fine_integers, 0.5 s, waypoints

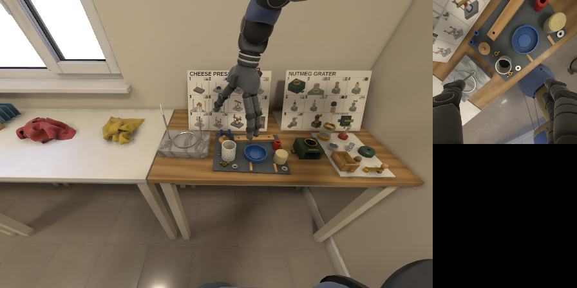R 598 -123 1039, -2 15 -99, -83 -56 -7, 152, tips 0 -92 177, 15 90 178, -15 90 178. Base. Head -6 42. Camera 138 -14 1349, 73 -8 -68, -11 -99 0
59773,-12282,103850,-26639,14120,1261,15230,0,-9184,17668,1517,9022,17819,-1517,9019,17821,0,0,0,-1055,7380

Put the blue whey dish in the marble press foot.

58642,-19882,100432,-26491,16909,-37,15230,0,-9174,17672,1517,9012,17824,-1517,9012,17824,-4,24,0,-1051,7373
